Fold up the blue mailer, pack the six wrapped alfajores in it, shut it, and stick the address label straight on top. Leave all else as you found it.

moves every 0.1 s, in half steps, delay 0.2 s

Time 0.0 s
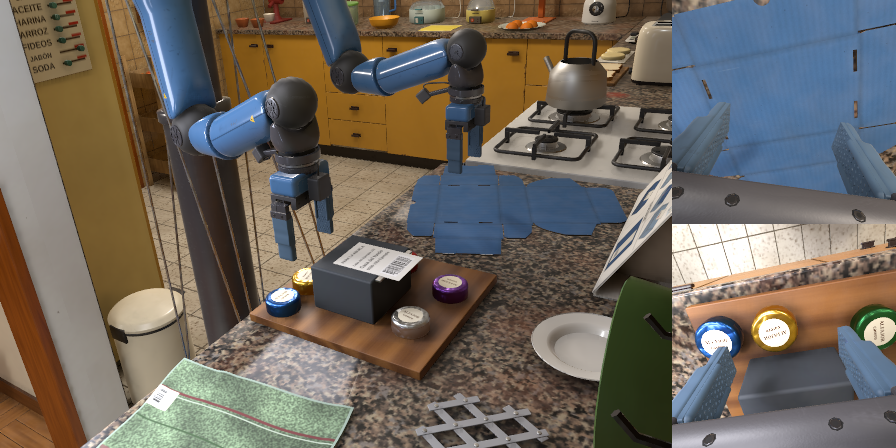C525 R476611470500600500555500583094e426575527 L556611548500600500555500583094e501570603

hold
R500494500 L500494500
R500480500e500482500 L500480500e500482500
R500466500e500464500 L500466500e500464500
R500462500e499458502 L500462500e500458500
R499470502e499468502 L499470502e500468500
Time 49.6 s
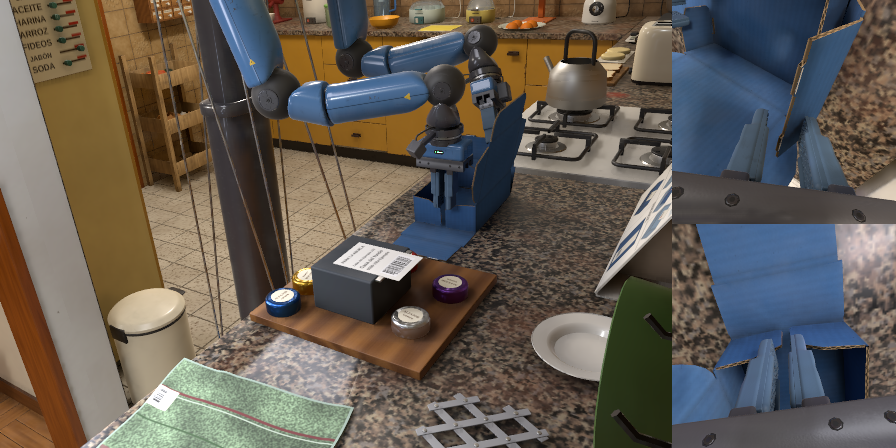C525 R541621520501600500416501555015e464565541 L576605564503581442547551572030e505568635

L563542588490500506503
L543570560494500504500
L520586526
L493578487
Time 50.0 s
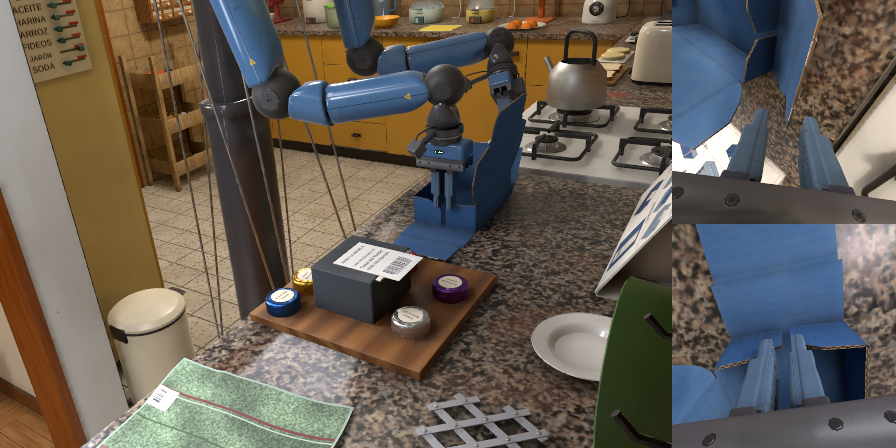C525 R541621520501600500416501555015e464565541 L589609583498574433543561567030e512567635

L474554458
L464524443502500501500
L463498441498500504510
L467482445493500505500
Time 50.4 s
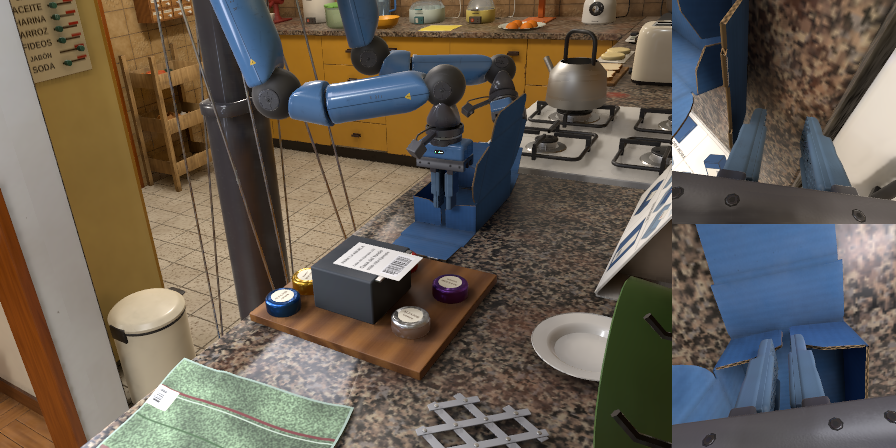C525 R541621520500600500416500555015e464565541 L589624583497574432543562566033e513567635

L471474452487500509505
L473472455483500512500
L475474456480500512504
L473482455484500510500
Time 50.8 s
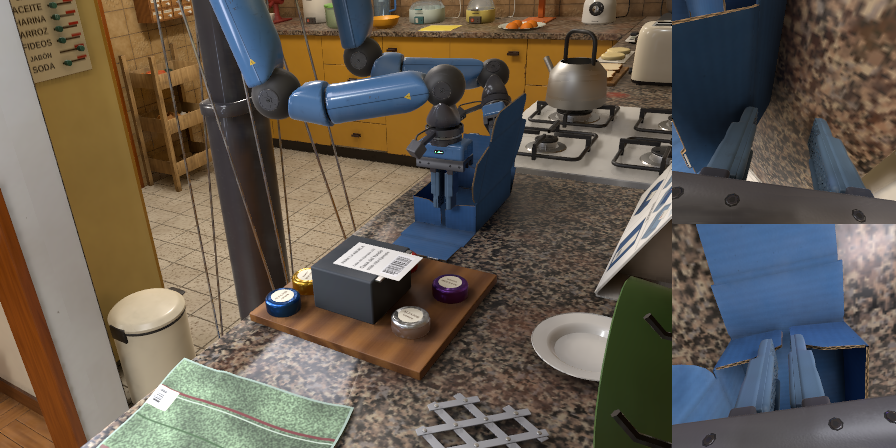C525 R541621520501600500416501555015e464565541 L581621571494570429540567562048e509568635

L473492455490500506500
L478500460506500496500
L481506466522498482496
L485514472540494466500
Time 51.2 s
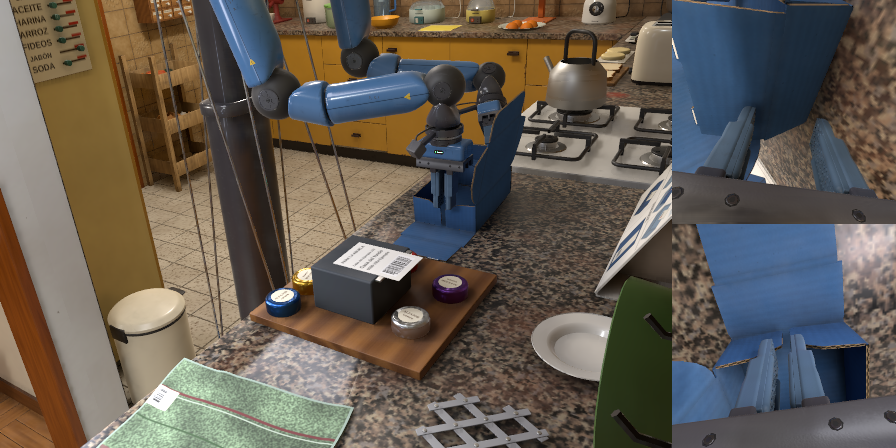C525 R541621520500600500416501555014e464565541 L575617562490561421535576555051e507568635

L492516480548490455491
L499514488535488453500
L504512497519490458496
L506516501509490464500
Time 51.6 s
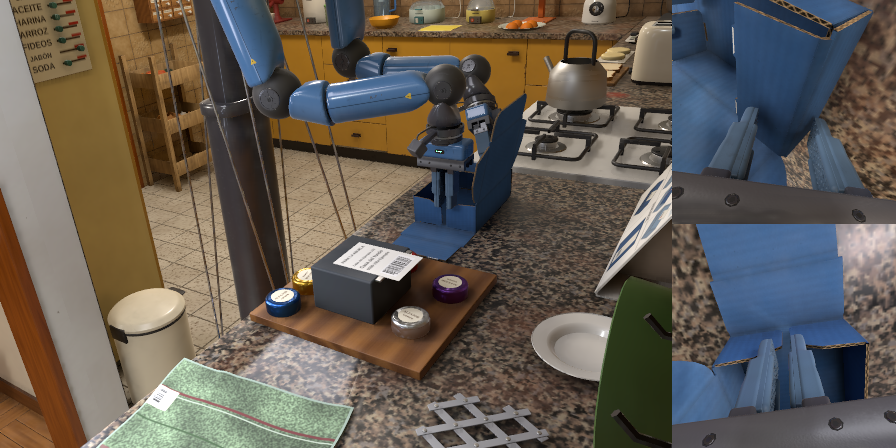C525 R541621520501600500416501555015e464565541 L572619557509579440547550573043e501568637

L508518502506492465496
L506520501514494460500
L504524497522494457495
L504520497515496461500
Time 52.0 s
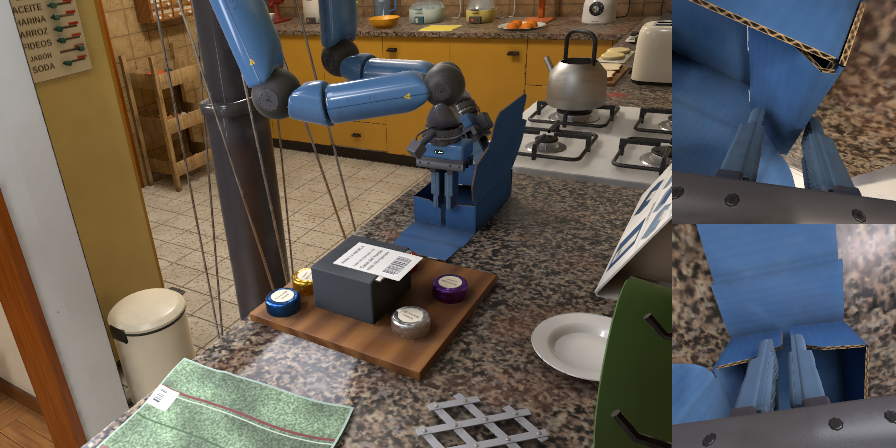C525 R541621520501600500416501555015e464565541 L572621557537578449553527581035e495568643

L505518498507498468491
L506518501508500479500
L504520500509500491493
L505520503504498500500
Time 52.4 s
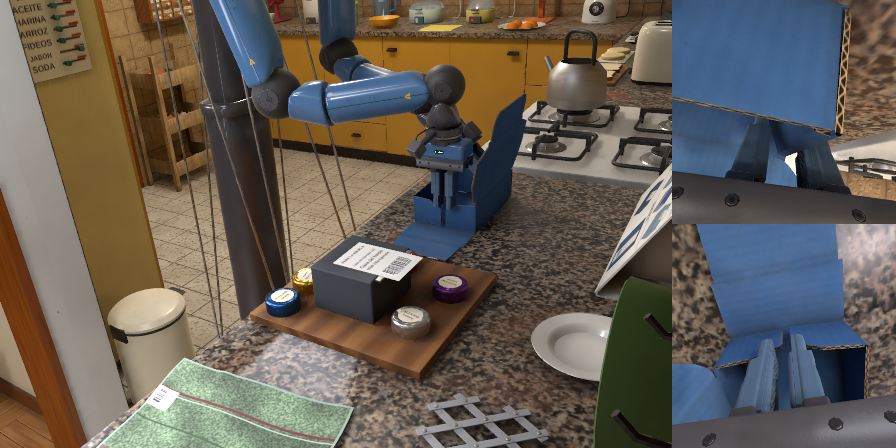C525 R541621520501600500416501555015e464565541 L573624557561568459554502584024e494568646

L506520505499498506490
L508520506495498509490
L508522506496496507490
L506522505502496505491
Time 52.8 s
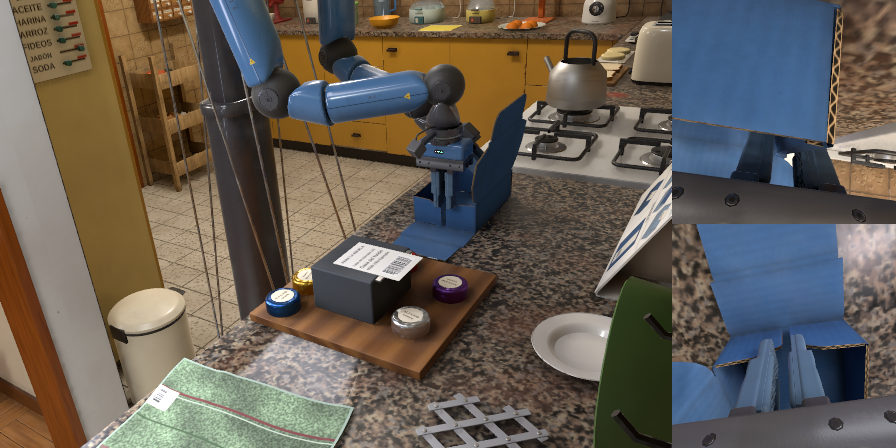C525 R541621520501600500416501555015e464565541 L573624557562565457556501583021e494567647

L506522505507496504491
L506522505514496498492
L506522505522496493492
L508522506521494495500
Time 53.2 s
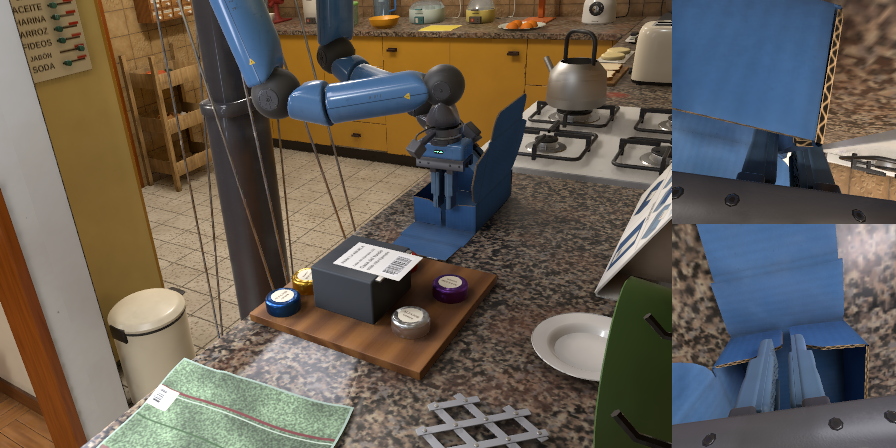C525 R541621520501600500416501555015e464565541 L574623558560565453556507582016e493567647

L508522506517494497500
hold
hold
hold
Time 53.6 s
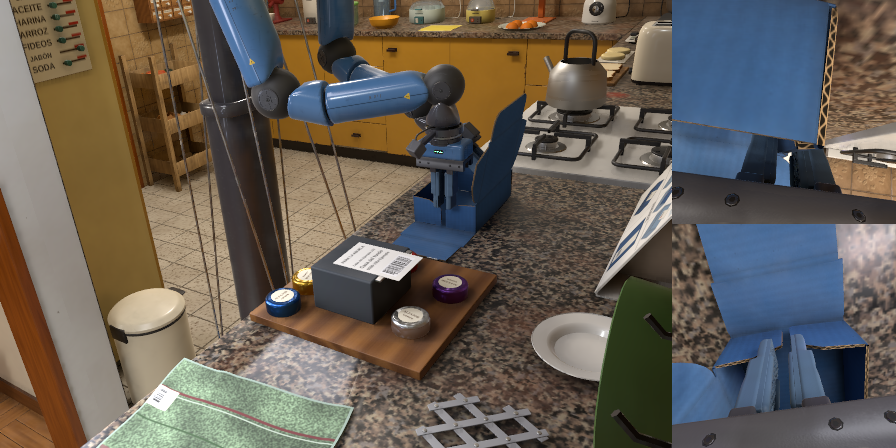C525 R541621520501600500416501555015e464565541 L574623557563564456557501582017e493567647

hold
L504514502509492505513
L501506498505492507500
L502506496505494507500
L503510495507496504500
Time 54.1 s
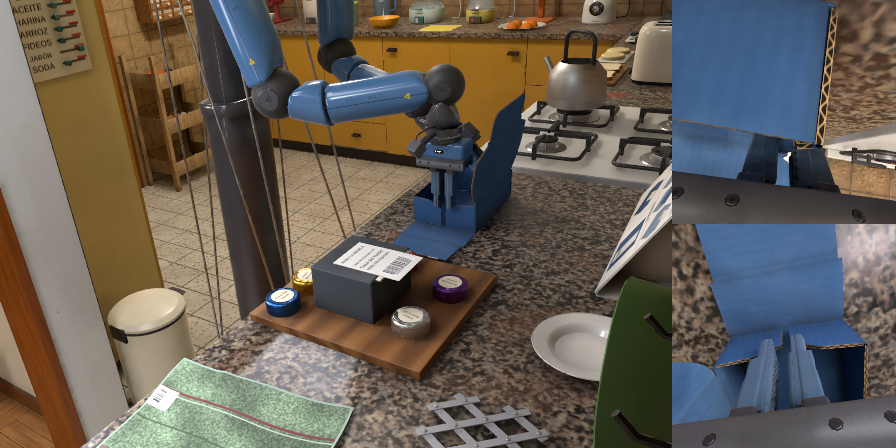C525 R541621520501600500416501555015e464565541 L573623558562565456556503583016e493567647

L502514492505496503500
L503514495
L503512499499498502500
L503512499498500504490
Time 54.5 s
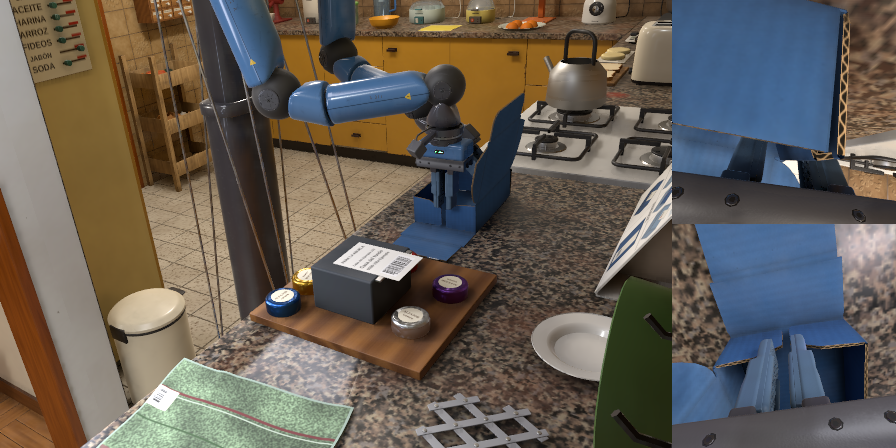C525 R541621520501600500416501555015e464565541 L573625557561566457555503584030e494568646

L504512502
L505506503499500502482
L505502503
L504500504500500500470
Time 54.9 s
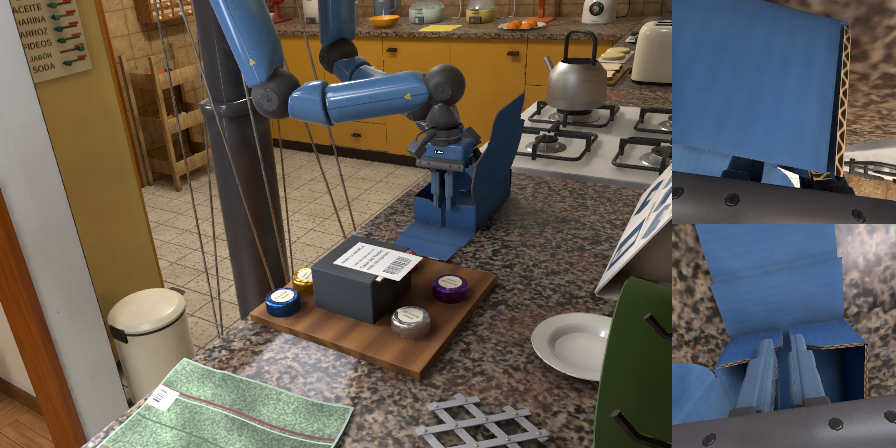C525 R541621520501600500416501555015e464565541 L573626557560567456555505584030e494568646

L506498505
L507500504
L505498503
L505498503505498498500
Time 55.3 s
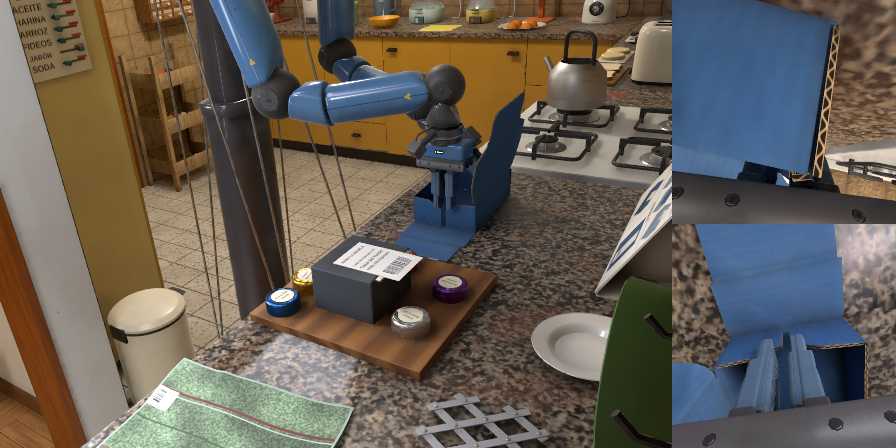C525 R541621520501600500416501555015e464565541 L574626558560567455555507583016e493568647

L506500505510498494500
L506502505513500491500
L507504504513500491500
hold
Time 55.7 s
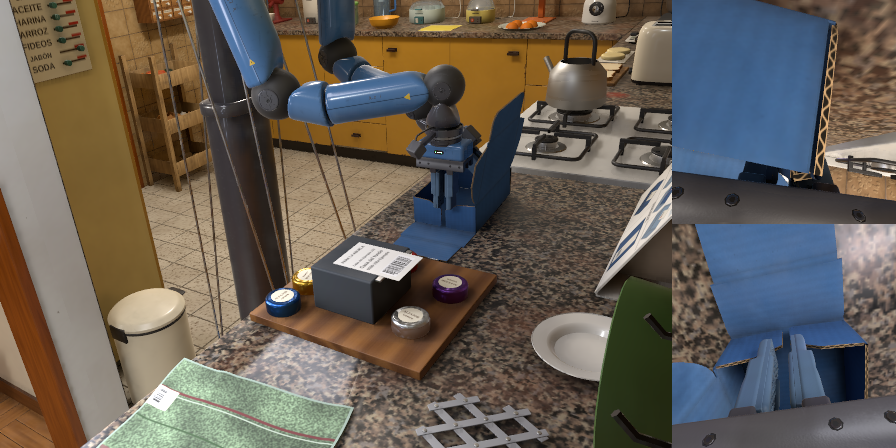C525 R541621520501600500416501555015e464565541 L574626558562567458554502584014e494568646

L504504502
hold
hold
L504506502504500497508
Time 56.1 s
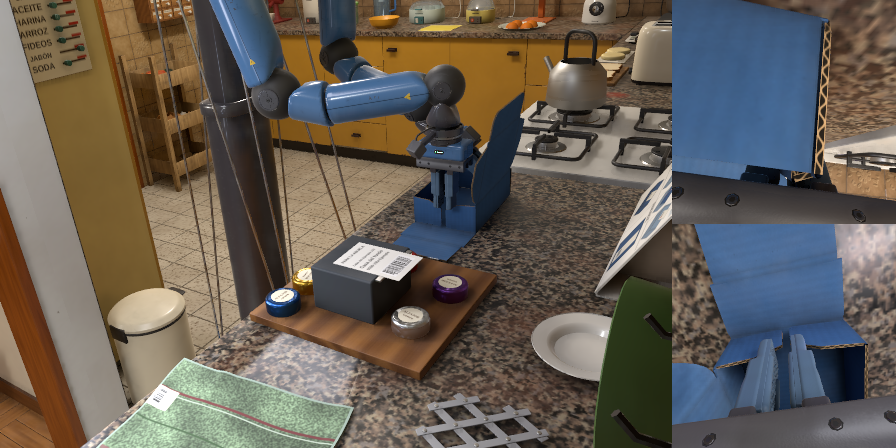C525 R541621520501600500416501555015e464565541 L574626558563567461554498584013e494568646

L504508502
L504510502
L504510502
L504514502
L504516502502500501500
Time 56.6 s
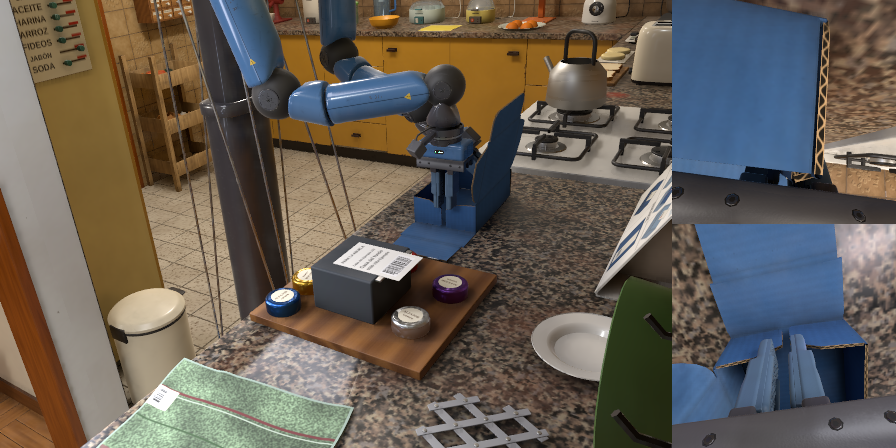C525 R541621520501600500416501555015e464565541 L574626558564567461554497584014e495568646

L502522501
L502528501499500502500
L502532501498500504508
L502536501
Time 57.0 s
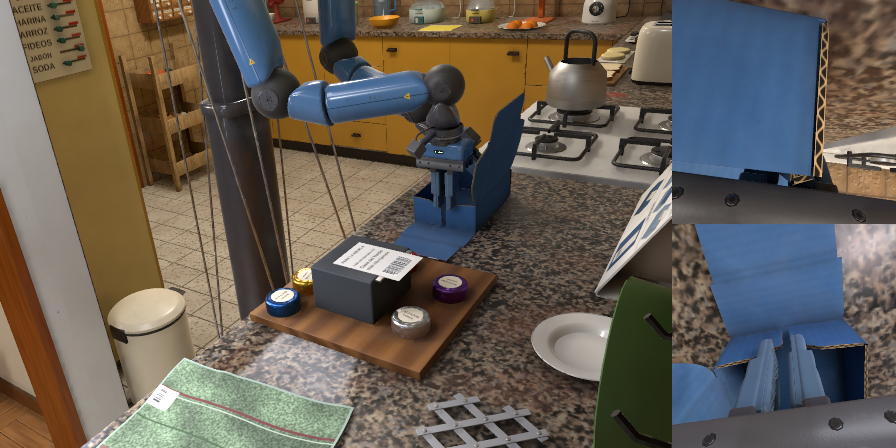C525 R541621520501600500416501555015e464565541 L574627558564566461555498584014e495568646

L504536502500500500500
L504534500
L504532500
L504530500498500495510
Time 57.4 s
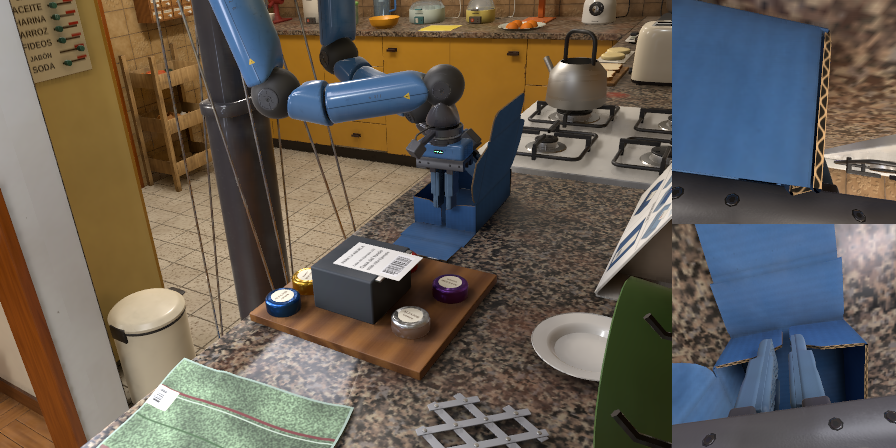C525 R541621520501600499416501555015e464565541 L574628558561568460554500584014e495568645

L506530501
L508528502
hold
L508528502
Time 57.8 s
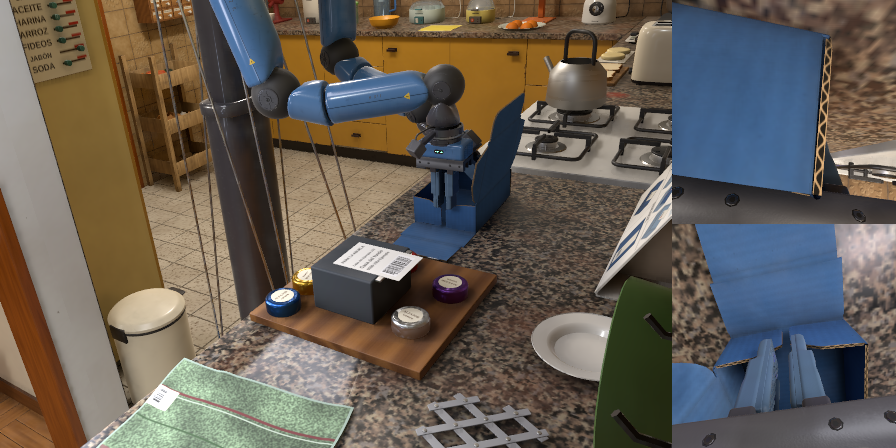C525 R541621520501600500416501555015e464565541 L573629558560569460555501583024e495568645

hold
hold
R498508499501500503511 L509516505
R498498499 L509506505497496492484
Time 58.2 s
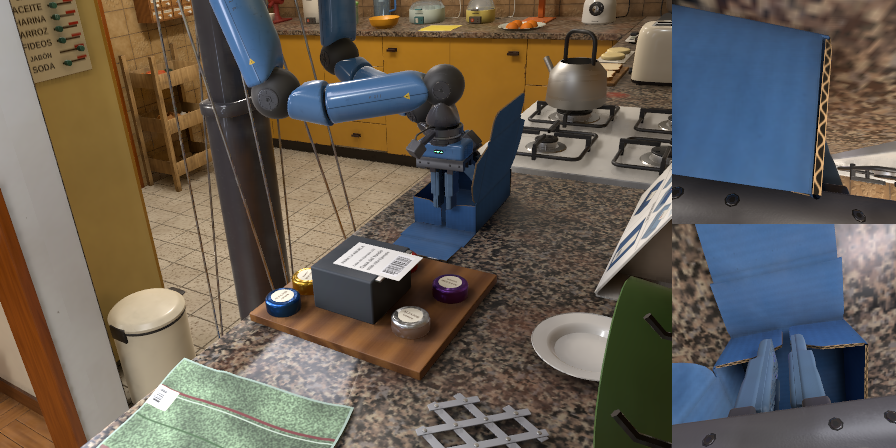C525 R541621520501600499416501555015e464565541 L573629558559570459556501583024e495568645

R498478499 L510496503
R498462499502506501540 L508488502
R494472490503532495540 L506488501496498491500
R490498479503560490540
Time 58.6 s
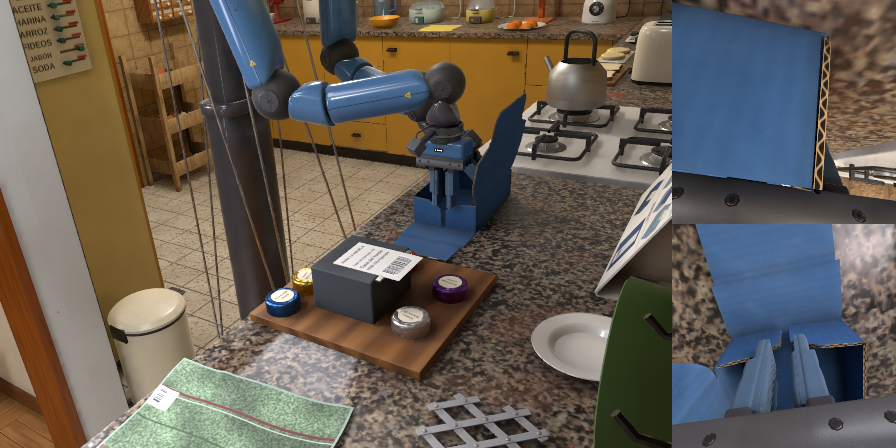C525 R540619520500600500416500555026e463565541 L573628558559570460555500583019e494568645

R486512475504572488538
R485512472505574487500 L502498501
R486512470505576487500 L508500511498500499504
R488512471502576487500 L514500521
